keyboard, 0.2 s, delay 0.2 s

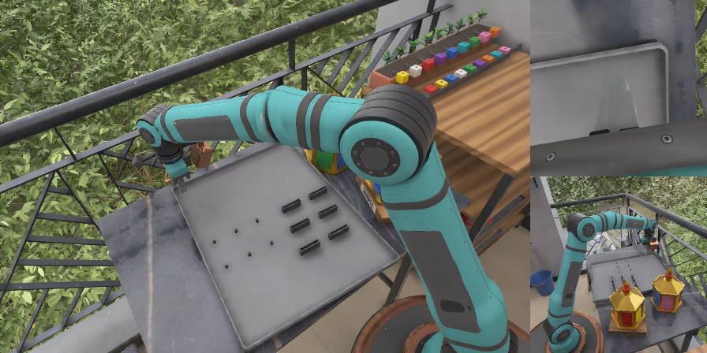R -296 696 668, 0 100 0, -52 0 86, 0. Camera 1479, -5 71 71, 100 8 0

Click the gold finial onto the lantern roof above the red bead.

> a1 f19
